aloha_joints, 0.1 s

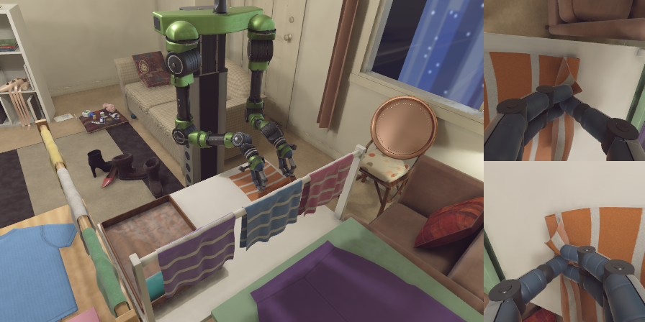R joints -24 -8 117 -35 -46 -141, 551 -78 82, 51 0 -86, -86 8 -51, 0, tips 0 -6 145, 12 4 147, -12 5 147. L joints -26 -6 117 -35 -47 -146, 552 96 83, 51 0 -86, 86 1 51, 0, tips 0 4 144, 12 -1 145, -12 -7 147. Torso joints 551. Base. Camera 1311 -816 1004, -63 50 -59, 60 80 5
[-0.456, -0.113, 2.034, -0.619, -0.823, -2.546, 0.00, 0.000, 0.004, 0.144, 0.012, -0.001, 0.145, -0.012, -0.007, 0.147, -0.412, -0.138, 2.045, -0.617, -0.811, -2.457, 0.00, 0.000, -0.006, 0.145, 0.012, 0.004, 0.147, -0.012, 0.005, 0.147, 0.551, 0.000, 0.000, 0.000]

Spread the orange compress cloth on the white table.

[-0.509, -0.217, 2.041, -0.798, -0.733, -2.360, 0.00, 0.000, -0.015, 0.133, 0.012, 0.011, 0.139, -0.012, 0.011, 0.139, -0.461, -0.244, 2.056, -0.787, -0.712, -2.273, 0.00, 0.000, 0.015, 0.133, 0.012, -0.013, 0.138, -0.012, -0.013, 0.138, 0.551, 0.000, 0.000, 0.000]
